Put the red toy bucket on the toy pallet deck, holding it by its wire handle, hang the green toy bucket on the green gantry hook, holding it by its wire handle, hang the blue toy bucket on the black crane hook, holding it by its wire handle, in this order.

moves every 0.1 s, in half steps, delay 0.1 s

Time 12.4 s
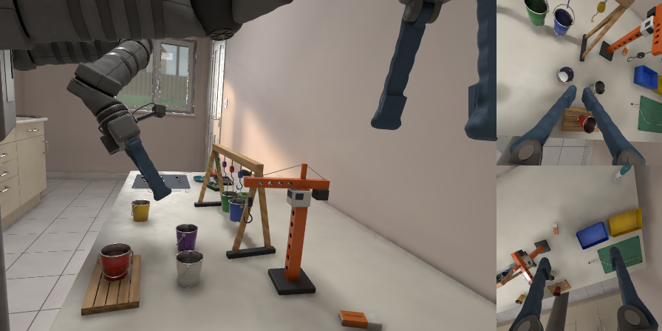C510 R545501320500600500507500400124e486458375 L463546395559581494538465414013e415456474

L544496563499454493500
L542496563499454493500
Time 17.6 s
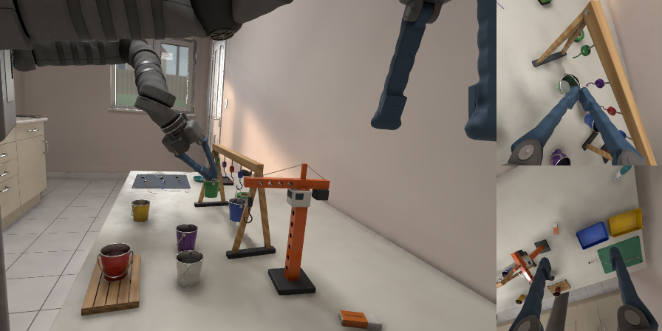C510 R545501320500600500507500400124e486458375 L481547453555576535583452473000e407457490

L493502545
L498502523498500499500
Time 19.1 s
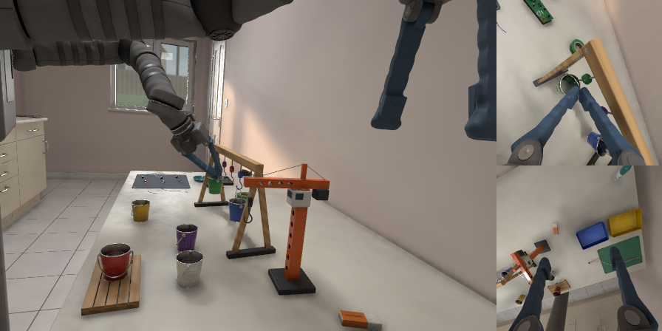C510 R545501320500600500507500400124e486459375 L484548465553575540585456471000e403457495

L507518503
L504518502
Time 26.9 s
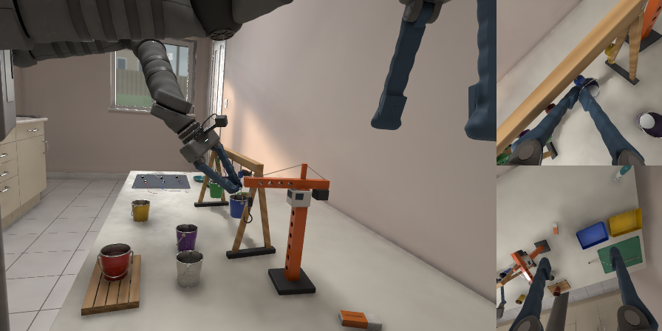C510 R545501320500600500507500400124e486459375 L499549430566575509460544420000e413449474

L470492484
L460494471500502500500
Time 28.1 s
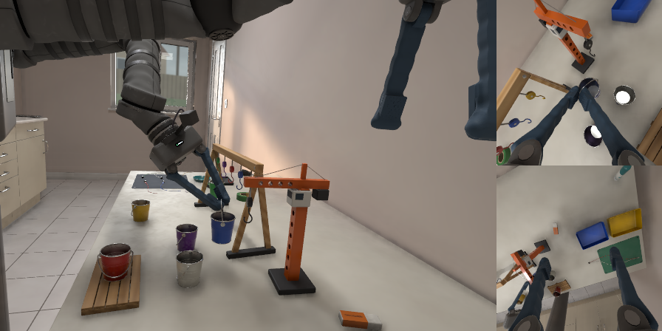C510 R545501320500600500507500400124e486459375 L494547386569572488439548438000e419453457

L534500439499518497500e512542479
L531502470499510497500e506530492
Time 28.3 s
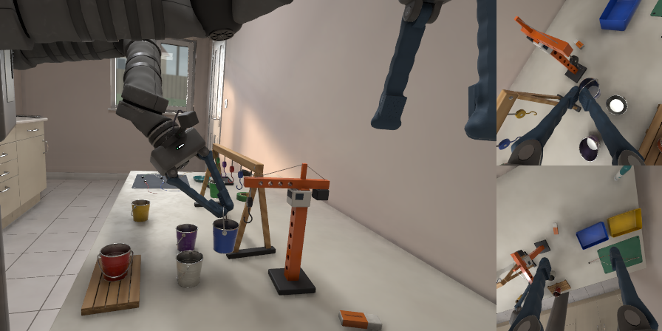C510 R545501320500600500507500400124e486459375 L497548379568571483435549442000e420457454

L522502490e504520500
L512502499e501514503
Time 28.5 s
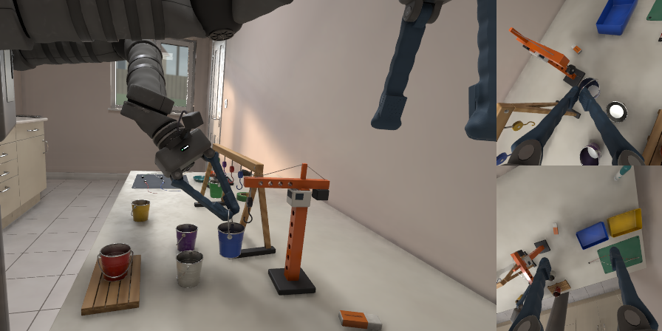C510 R545501320500600500507500400124e486459375 L500548376568571481433549444000e421460453

hold
hold
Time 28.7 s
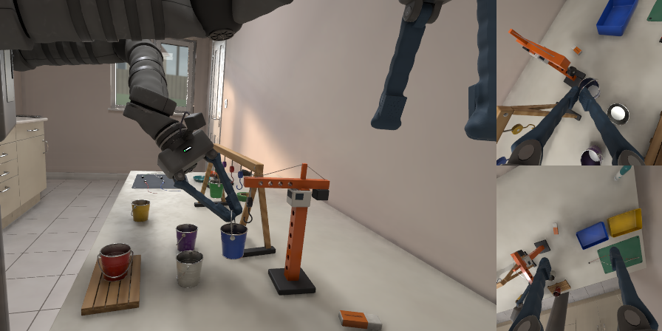C510 R545501320500600500507500400124e486459375 L501548376568570481434550444000e421461453

hold
hold
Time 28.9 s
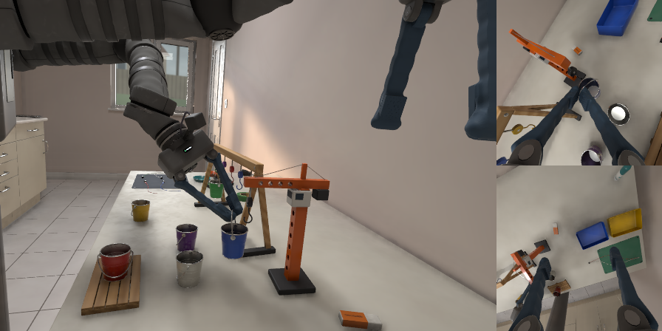C510 R545501320500600500507500400124e486459375 L501548376569570481434550444000e421462453

L508498497e502510501
L516496494e502522501
L523496493e504528502
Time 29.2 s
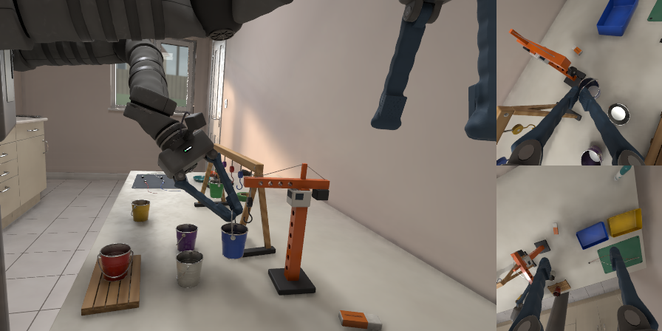C510 R545501320500600500507500400124e486459375 L501548376569570481434550444000e421462453

L524500495e504530502
L524504500e502530501
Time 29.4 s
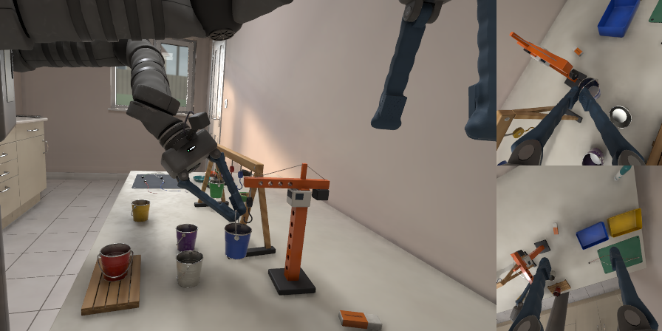C510 R545501320500600500507500400124e486459375 L503547376568571481433549444000e422464453

L522508501e502532501
L519512502e502530501
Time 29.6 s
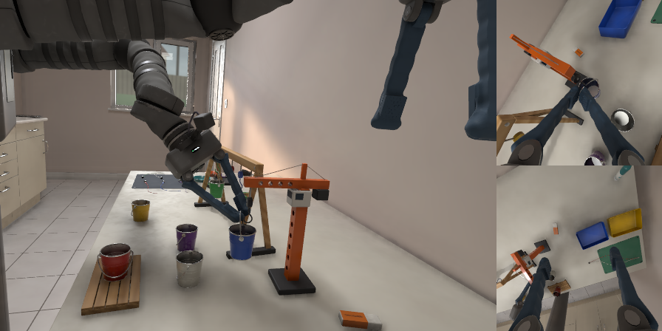C510 R545501320500600500507500400124e486459375 L505548375568571481433549444000e422467453

L513516501e502530501
L509518500e502528501
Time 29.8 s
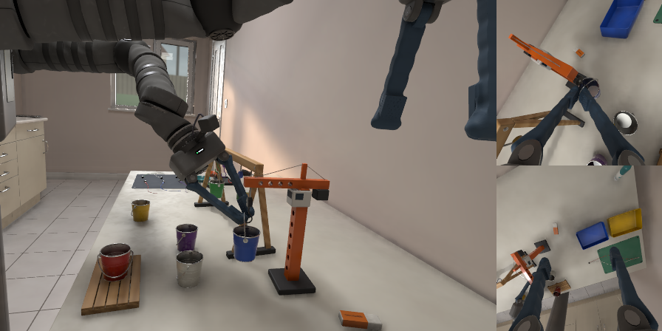C510 R545501320500600500507500400124e486459375 L507548375568571481433549444000e422469453

L504516500e500524500
L502512501
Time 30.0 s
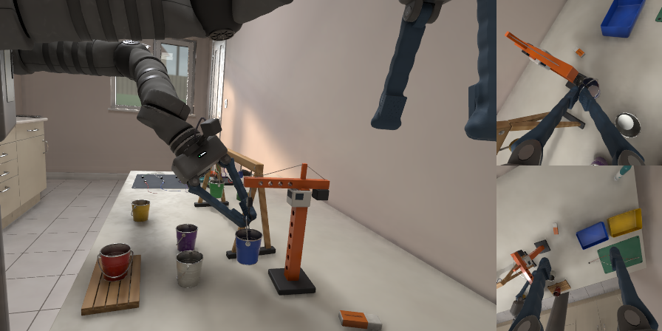C510 R545501320500600500507500400124e486459375 L507550376568570481434550444000e422472453

L500506500
hold
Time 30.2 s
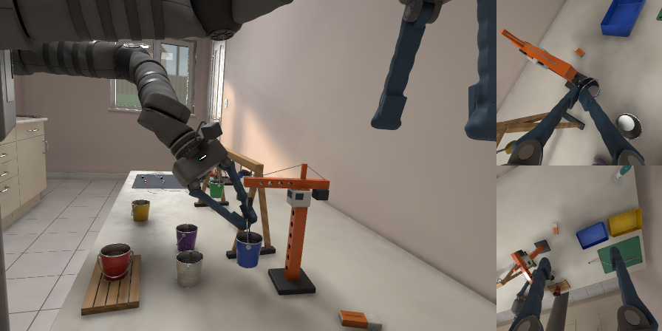C510 R545501320500600500507500400124e486459375 L508551375568570481434550444000e422473453

hold
L500500500500500500510
L500500500500500500507
hold
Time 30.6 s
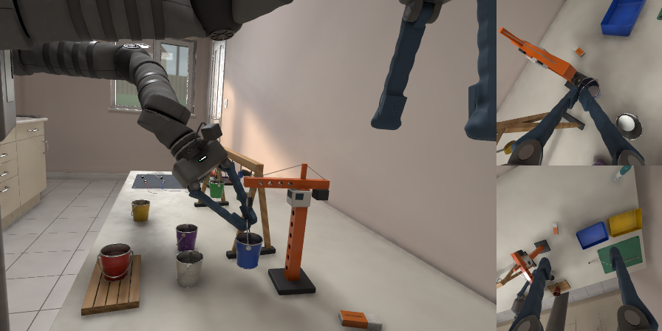C510 R545501320500600500507500400124e486459375 L508551376569570481434550444000e422474453

hold
hold
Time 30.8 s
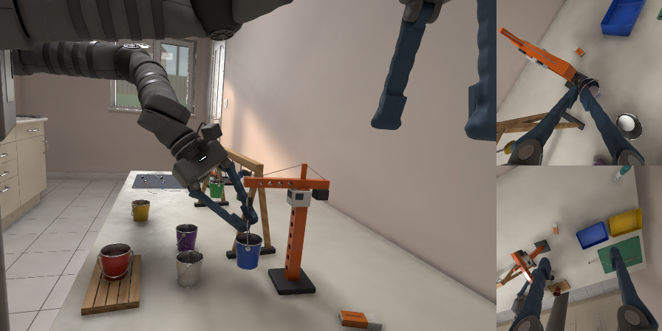C510 R545501320500600500507500400124e486459375 L508551376569570481434550444013e422474453

hold
L498500499
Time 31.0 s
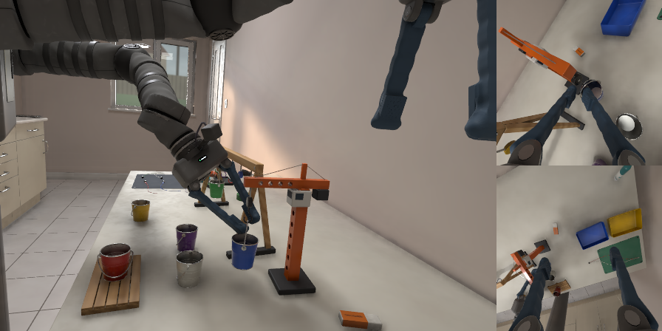C510 R545501320500600500507500400124e486459375 L508551376569570481434550444013e422474453

L493494501
L485486504
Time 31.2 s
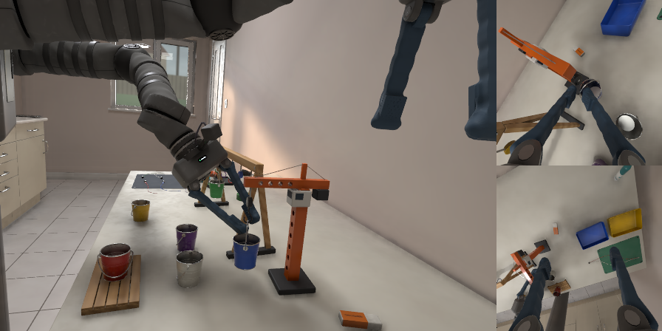C510 R545501320500600500507500400124e486459375 L508551375569570481434550444013e422474453

L471476507
L455470504500500500523
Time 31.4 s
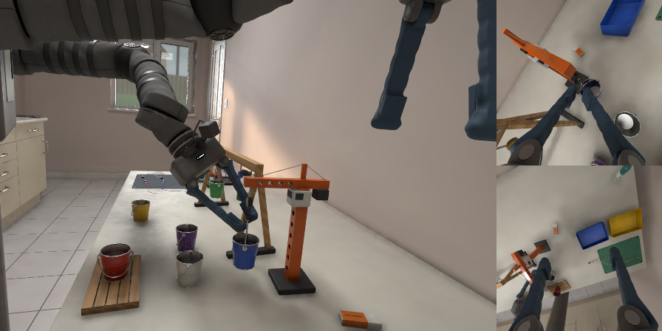C510 R545501320500600500507500400124e486459375 L506550376569570481434550444013e422473454

L434466501
L420462502
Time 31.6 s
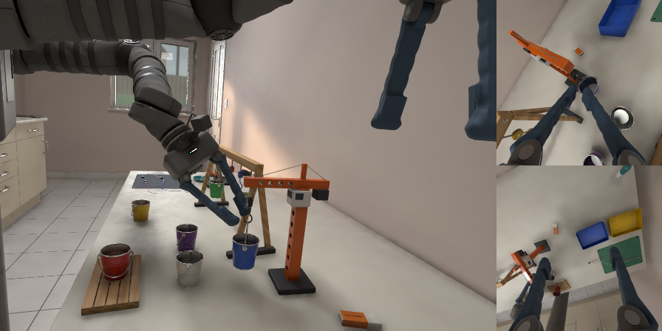C510 R545501320500600500507500400124e486459375 L502547376569570481434550444014e422470456

L418460503
L426460504e489458526
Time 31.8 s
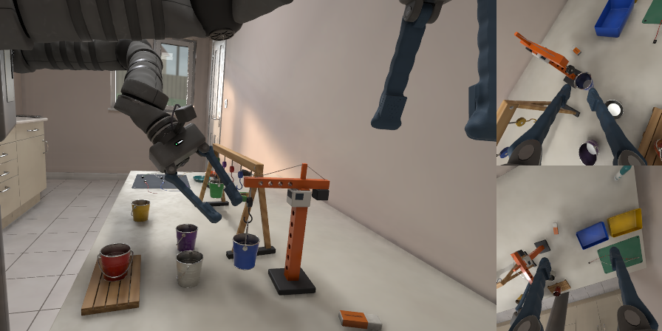C510 R545501320500600500507500400124e486458375 L495544376569570481434550444036e421466459

L444466503
L461476504
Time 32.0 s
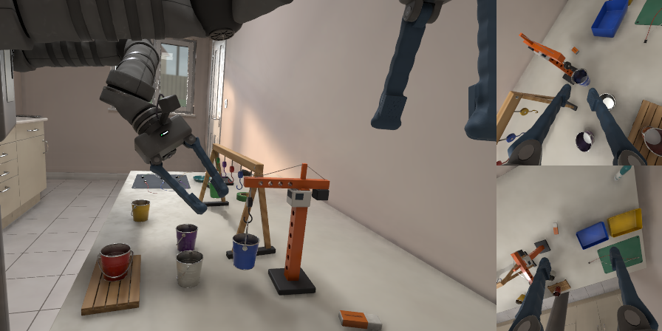C510 R545501320500600500507500400124e486458375 L489541377569570481434550444036e420462461

L479488502
hold
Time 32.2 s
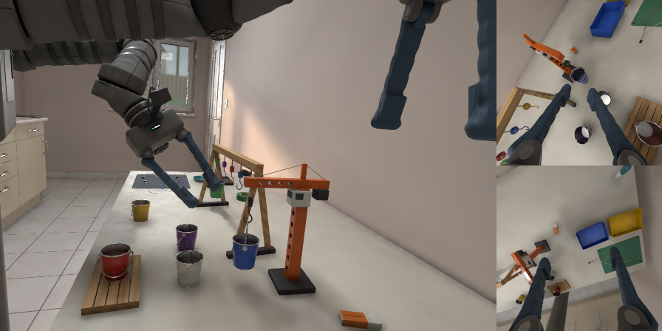C510 R545501320500600500507500400124e486458375 L486539377569570481434550444036e419460462

hold
hold
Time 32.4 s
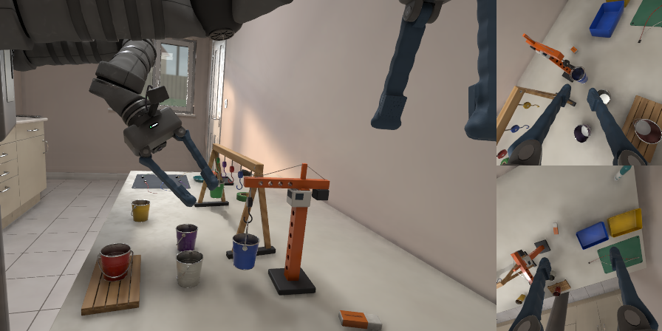C510 R545501320500600500507500400124e486458375 L485538377569570481434550444036e419459463

hold
hold
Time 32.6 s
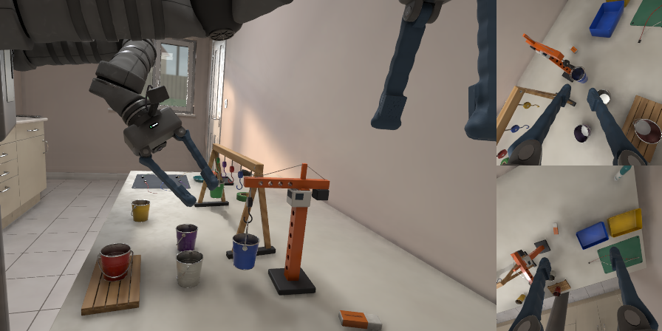C510 R545501320500600500507500400124e486458375 L485538377569570481434550444036e419459463

hold
hold
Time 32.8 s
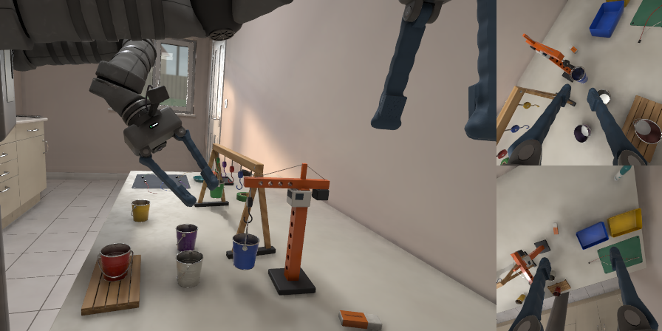C510 R545501320500600500507500400124e486459375 L485538377569570481434550444036e419459463

hold
hold
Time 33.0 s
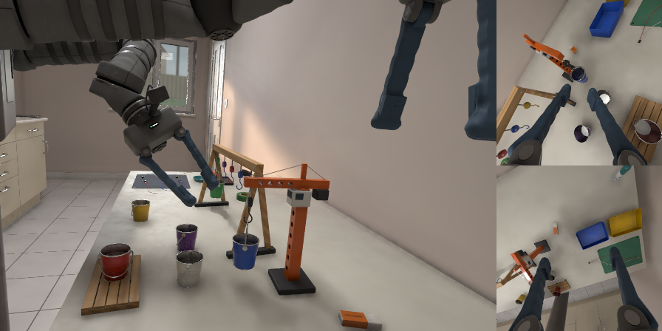C510 R545501320500600500507500400124e486459375 L485538377569570481434550444036e419459463

done
